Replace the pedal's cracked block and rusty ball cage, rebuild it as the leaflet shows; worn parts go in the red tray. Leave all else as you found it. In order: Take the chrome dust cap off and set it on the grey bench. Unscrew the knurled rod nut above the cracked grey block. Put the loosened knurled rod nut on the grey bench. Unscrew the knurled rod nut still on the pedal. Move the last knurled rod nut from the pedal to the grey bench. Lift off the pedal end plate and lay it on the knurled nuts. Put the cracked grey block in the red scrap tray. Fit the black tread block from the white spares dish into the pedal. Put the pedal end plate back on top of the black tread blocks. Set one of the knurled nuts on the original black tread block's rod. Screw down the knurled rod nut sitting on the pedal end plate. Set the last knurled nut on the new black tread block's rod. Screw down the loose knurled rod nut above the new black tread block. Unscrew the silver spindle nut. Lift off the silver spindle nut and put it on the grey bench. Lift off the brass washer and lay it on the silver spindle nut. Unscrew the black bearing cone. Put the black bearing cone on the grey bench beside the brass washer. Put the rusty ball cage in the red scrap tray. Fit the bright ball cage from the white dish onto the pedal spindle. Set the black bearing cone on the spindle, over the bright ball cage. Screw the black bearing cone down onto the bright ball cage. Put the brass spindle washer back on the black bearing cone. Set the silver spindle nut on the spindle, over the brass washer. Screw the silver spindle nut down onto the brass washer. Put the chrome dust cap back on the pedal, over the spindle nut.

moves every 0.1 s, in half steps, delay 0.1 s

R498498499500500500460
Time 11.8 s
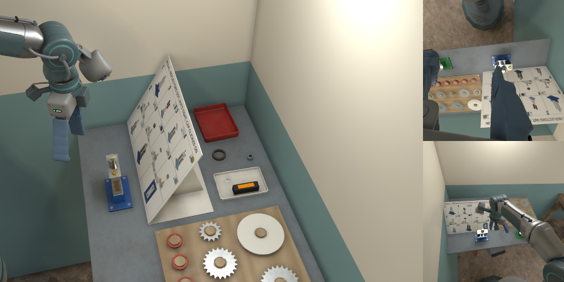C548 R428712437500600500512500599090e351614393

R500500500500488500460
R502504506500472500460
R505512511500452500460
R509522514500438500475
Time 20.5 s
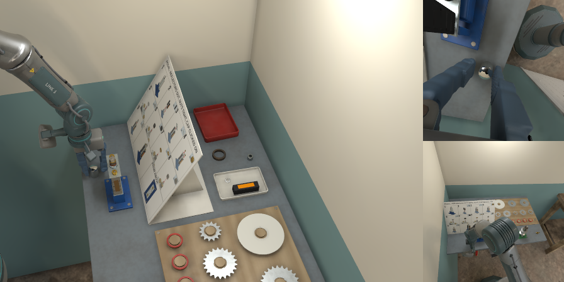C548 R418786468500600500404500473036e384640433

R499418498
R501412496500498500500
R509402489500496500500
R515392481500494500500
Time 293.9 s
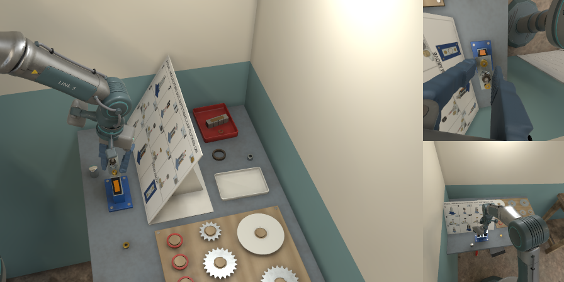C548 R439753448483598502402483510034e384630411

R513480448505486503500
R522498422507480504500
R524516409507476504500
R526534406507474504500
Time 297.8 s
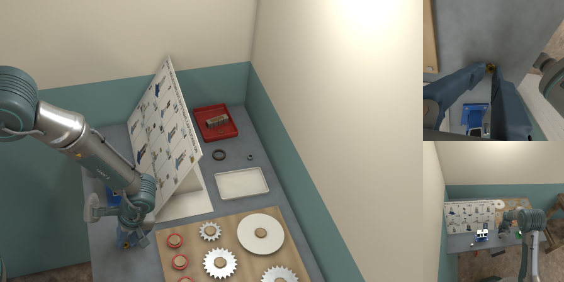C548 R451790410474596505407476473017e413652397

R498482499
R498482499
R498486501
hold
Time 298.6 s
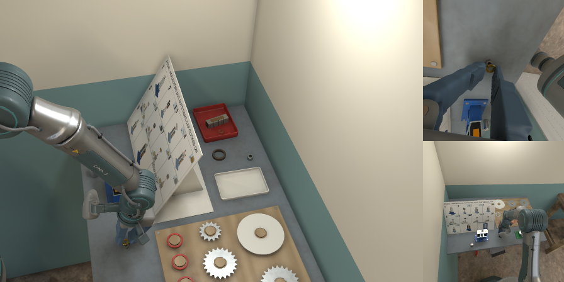C548 R451787410473596505407476473017e411649397

R487412540
R482410556
R481412567
R480416571
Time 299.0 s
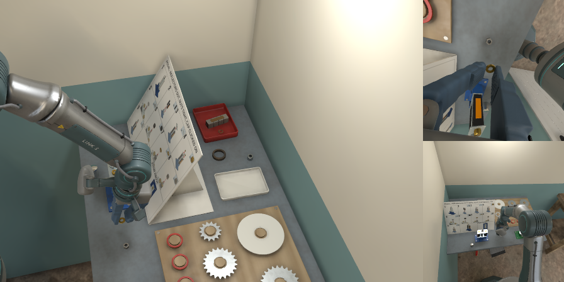C548 R448768421474596505407476473017e399638401

R479420575
R478424578
R477428582
R475436583
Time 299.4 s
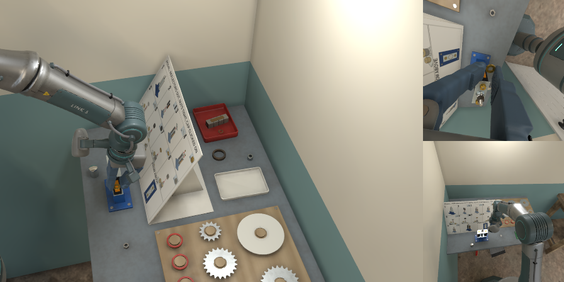C548 R443752437474596505407476473017e390633406

R476450579
R478466570
R484494551
R489516533
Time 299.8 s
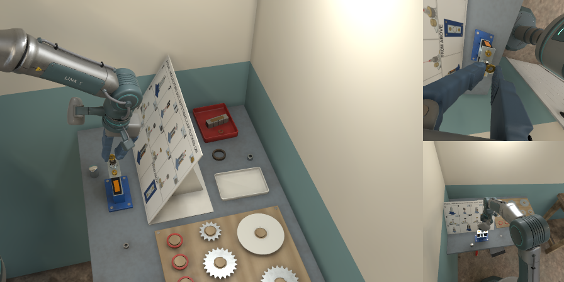C548 R439746452474596504407476473017e386632412

R493524512
R497518503
hold
R498502499
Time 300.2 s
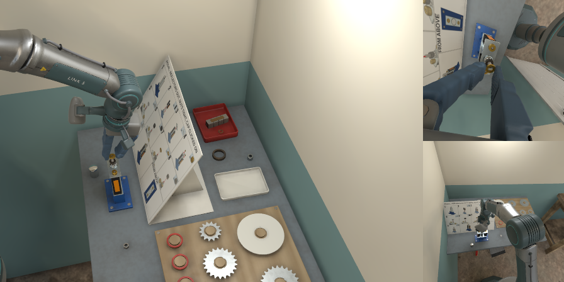C548 R439750454473596505407476473017e388633413

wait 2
R497498497
hold
R497498497
R497500497
R498502499
R498504499
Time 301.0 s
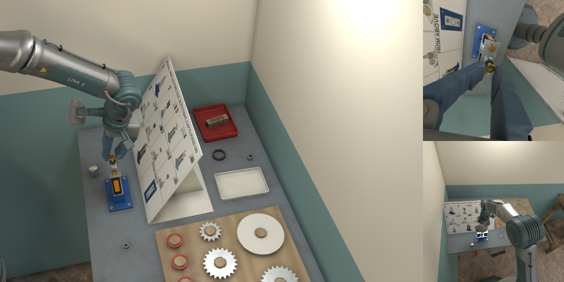C548 R439750454473596505407476473017e388633413

R498508499
R497510497
R498508499
R499504498502498499505
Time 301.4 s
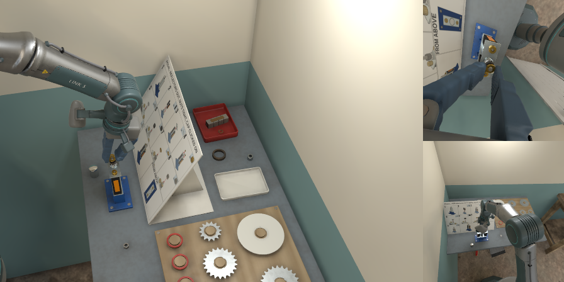C548 R439753454473596505407476473017e389634414

hold
R498500499500500500500
R498498499
R498496499
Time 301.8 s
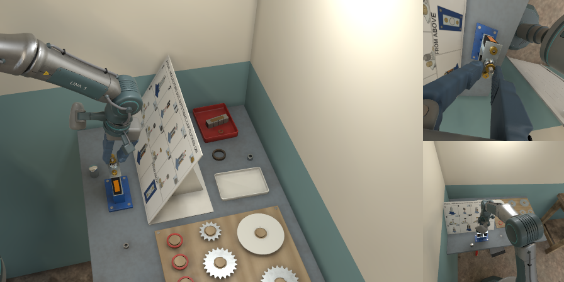C548 R439753454473596505407476472022e389634414

R497490497
R495484497
R495486497
hold
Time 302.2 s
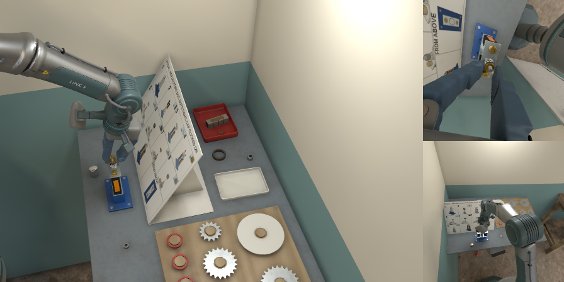C548 R439752454473596505407476472022e389634414

hold
hold
R497484497
R495474497
R495470497
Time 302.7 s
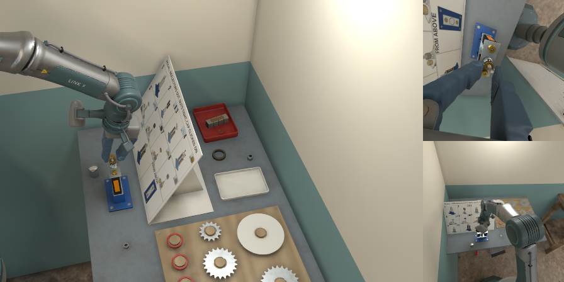C548 R438751454473596505407476472022e388633413

R498478494500500500495
R506486473
R514498443499500502500
R521518418498500507500
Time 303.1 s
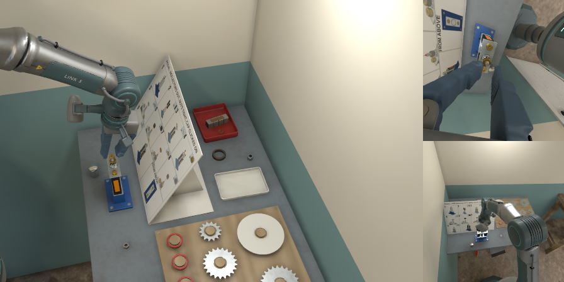C548 R439747452473596505407476472021e386632411

R524536409498500507500
R524550407498500507500
R522558409497498505500
R520564414497498505500
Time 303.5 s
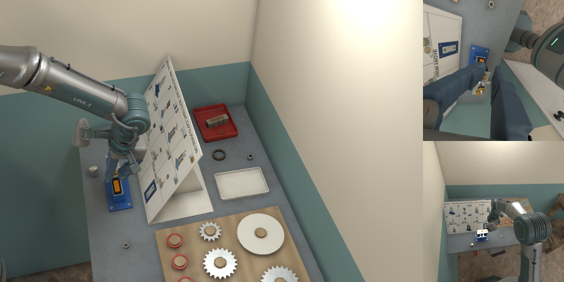C548 R445755432468595504409471472017e396636404

R520570421
R517576428497500503500
R514580437497500503500
R511578453499500502500
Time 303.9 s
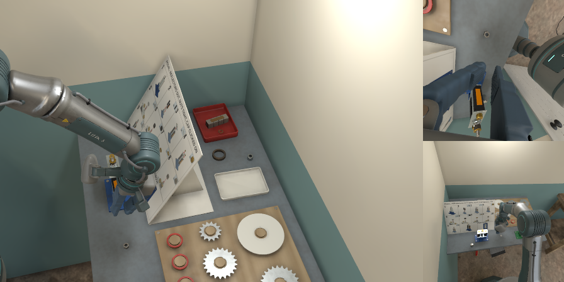C548 R449770417465594503410467472017e407645399

R506572467
R502558480
R500544492
R499524496
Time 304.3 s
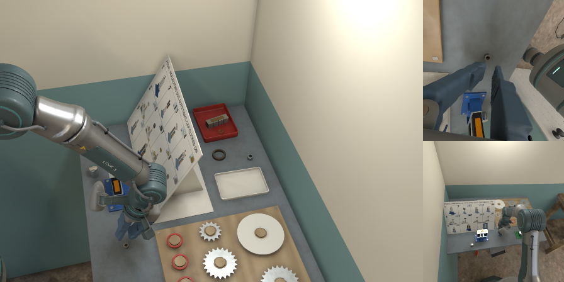C548 R451784411464593503410466472017e413653398

hold
hold
hold
R497502497
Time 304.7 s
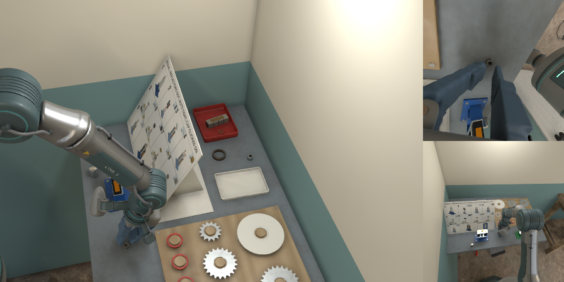C548 R451786411464593503410466472017e414654398

R496508495
R498512494
R501512496498500501500
R503512497
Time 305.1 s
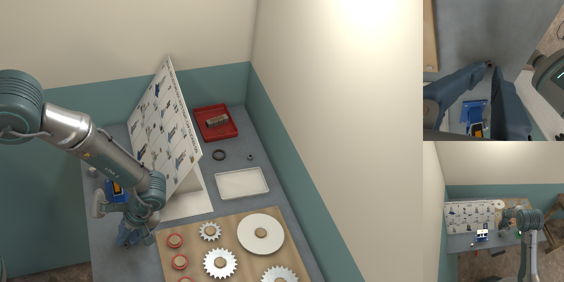C548 R451789410464593503410466472017e415655398

R501510498
R499506498
hold
R496502499500500500495
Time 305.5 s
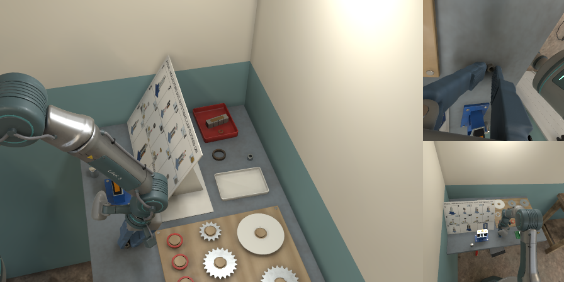C548 R452790410464593502410466473016e416656398

hold
hold
hold
R498500499
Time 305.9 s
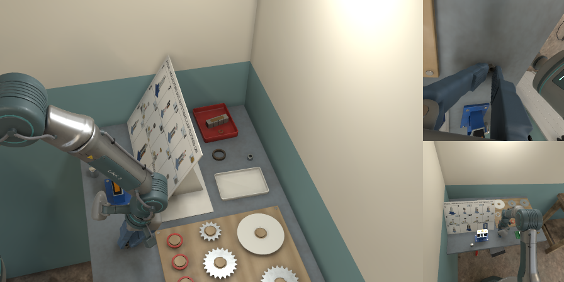C548 R452790410464593501410466473012e416656398

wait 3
R498498499
R498494499
R498490499
R498486499
R498482499
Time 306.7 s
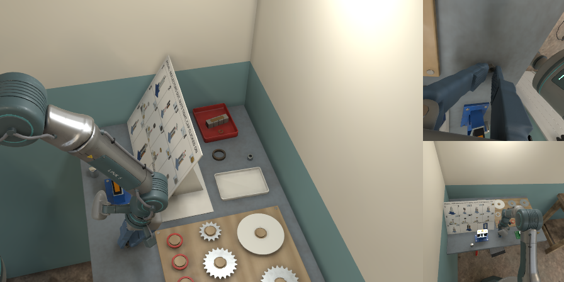C548 R452789410464593502410466473012e415656398

R498480499
hold
R498492499
hold
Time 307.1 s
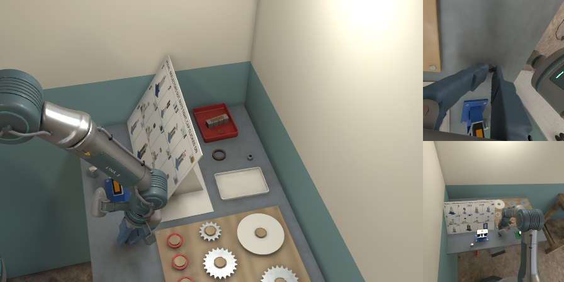C548 R451787410464593502410466473012e414654398

hold
hold
R496468507
R492436521
R487410540
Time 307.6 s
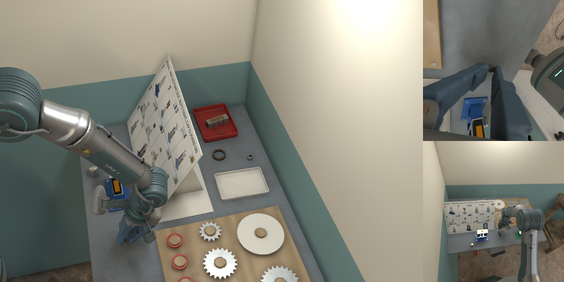C548 R451783411464593502410466473012e414653398

R481406554
R480408565
R478412572
R477416576
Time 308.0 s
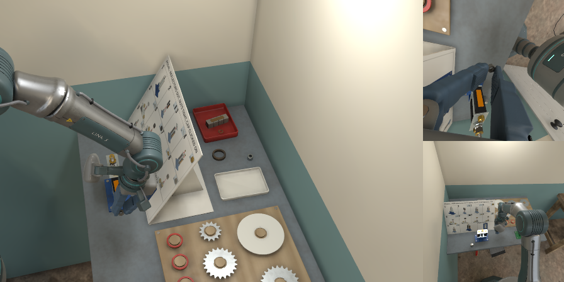C548 R447763425465594501410466473012e401641403

R476418579502500501500
R477424580
R475432581
R476446579
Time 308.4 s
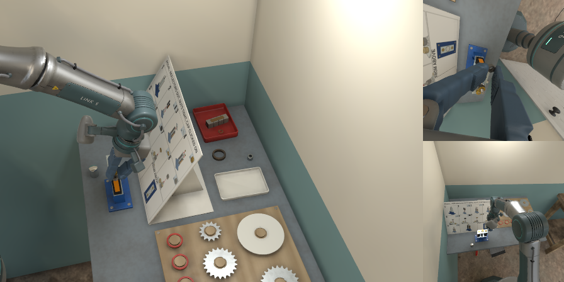C548 R443749439465594502410466472012e394636407

R478464572
R483492553
R487514533
R493524512
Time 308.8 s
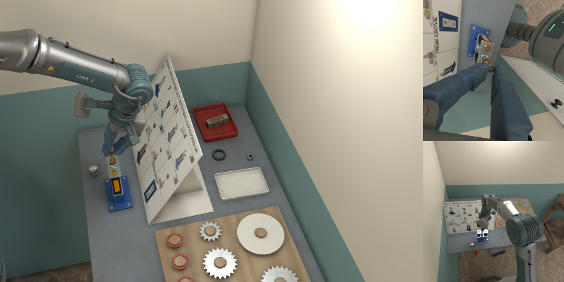C548 R439745453464593502410466472012e391635414

R496520501
hold
hold
R498498499
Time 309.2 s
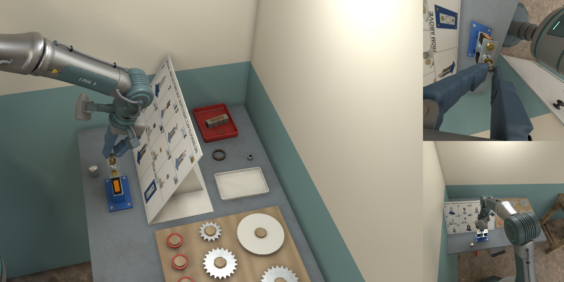C548 R439748454464593502410466472012e392636414

hold
hold
R499500498
R499502496
R499504496
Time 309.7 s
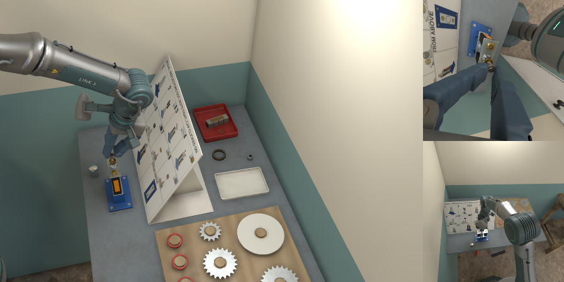C548 R439748454464593502410466472012e392637415

R497504497
R498504499
R498504499500500500506
R498502499
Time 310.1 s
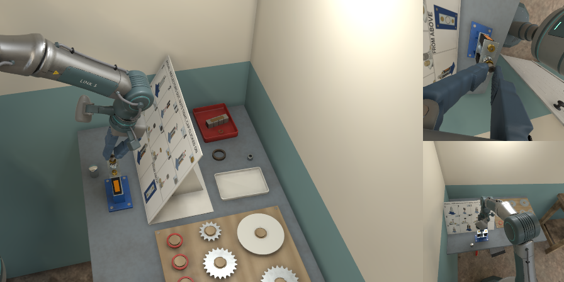C548 R439749454464593502410466472012e392637415

R498500499
hold
R498496499
R497490497
R495484497
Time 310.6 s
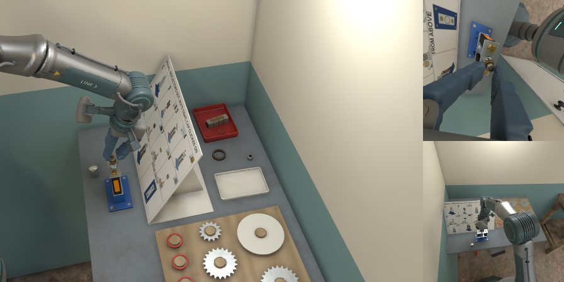C548 R439750454464593502410466472018e393637415

R495486497
hold
hold
hold
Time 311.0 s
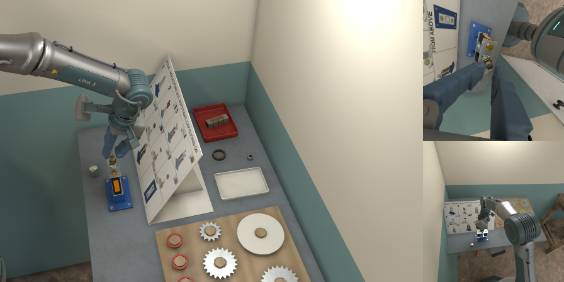C548 R439748454464593502410466472018e392637415

R500498492498490494516
R500498485496480489500
R500496481497472482500
R502496479496470480500
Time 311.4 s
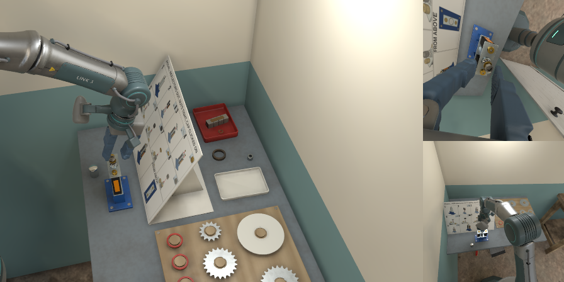C548 R439748451470595497412471462034e389635415

R502498479496472480500
R503502482497474482500
R503510489498480486500
R505516494500488492500
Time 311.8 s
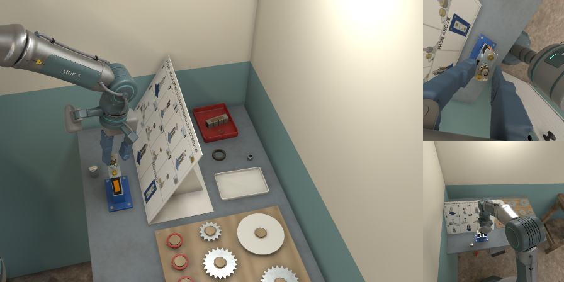C548 R440749448482598491417480448034e385632414

R512512498501494496500
R516504505
R494498535
R471498561
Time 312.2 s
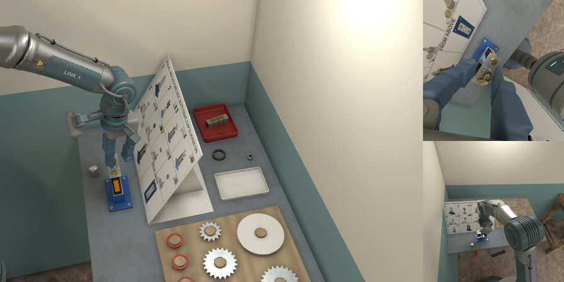C548 R442751448485598490419482445034e386632415

R467498550
R484498515
R510498464
R531494438
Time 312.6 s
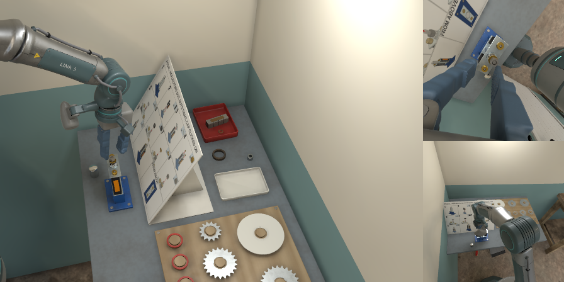C548 R437752455486598490418482445034e384632418

R534494454
R519496494
R487498540
R464498567
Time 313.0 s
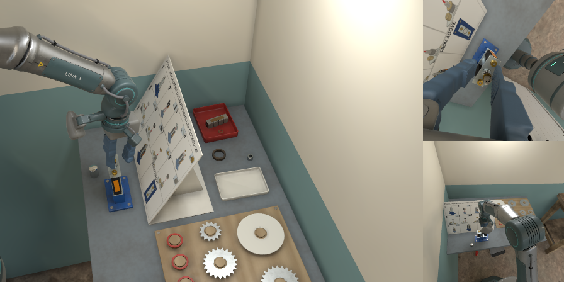C548 R442751448485598490419482445034e386633415

R465498557
R482498516
R510498465
R531496438
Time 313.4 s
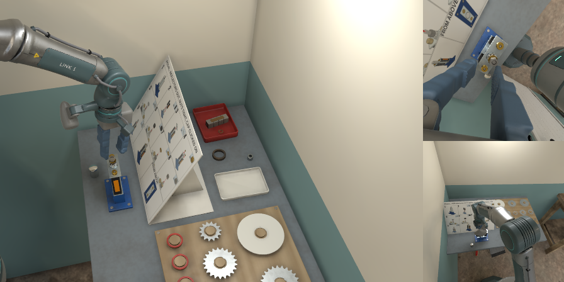C548 R437752455486598490418482445034e383632418

R534496454
R519498494
R485498540
R463498570
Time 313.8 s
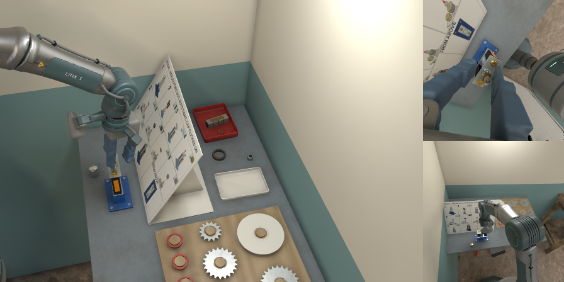C548 R441751449484598490419482445034e386633416

R465498557
R482498516
R510498464
R531496438
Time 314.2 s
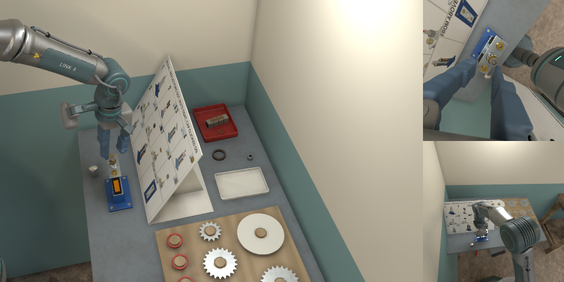C548 R438751453486598490418483445034e384632417

R535496456
R519498494
R485498540
R465498569
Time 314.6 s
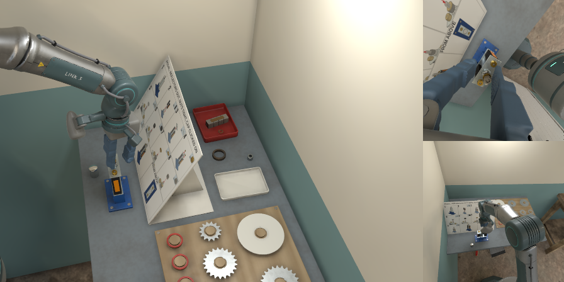C548 R441751449485598490419482445034e386633416

R465498557
R482498516
R510498465
R532496440
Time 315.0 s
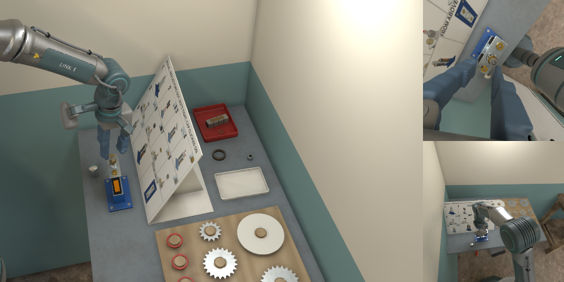C548 R437752455486598490418483445034e383632418

R535496456
R517496493
R485498540
R464496567
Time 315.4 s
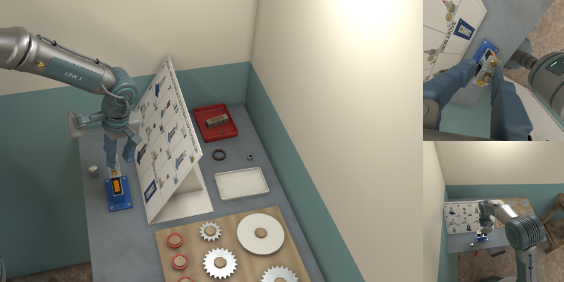C548 R442751448485598490419482445034e386633415

R465498557
R482498516
R510498465
R531496438
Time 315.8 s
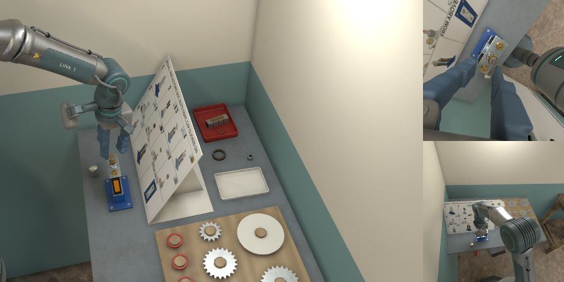C548 R438751453486598490418483445034e384632417

R534496454
R517498495
R486498542
R463498570
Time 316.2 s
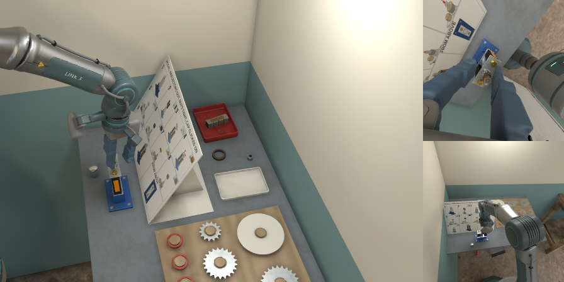C548 R441751449485598490419482445034e386633416

R465498557
R482498516
R510498464
R531496436
